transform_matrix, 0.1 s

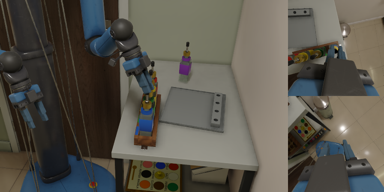R 311 -131 129, 40 14 -91, 32 -95 0, 45. L 477 225 235, 44 21 -87, 44 -90 0, 14. Base. Camera 1237 -327 807, -69 48 -54, 56 83 2
right matrix: 0.857 0.322 0.403 0.311 0.292 -0.947 0.136 -0.131 0.425 0.001 -0.905 0.129; gripper: 0.045
left matrix: 0.783 0.439 0.440 0.477 0.385 -0.898 0.211 0.225 0.488 0.004 -0.873 0.235; gripper: 0.014
base: 0.000 0.000 0.000

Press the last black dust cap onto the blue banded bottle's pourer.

left matrix: 0.783 0.439 0.440 0.478 0.385 -0.898 0.211 0.226 0.488 0.004 -0.873 0.227; gripper: 0.006
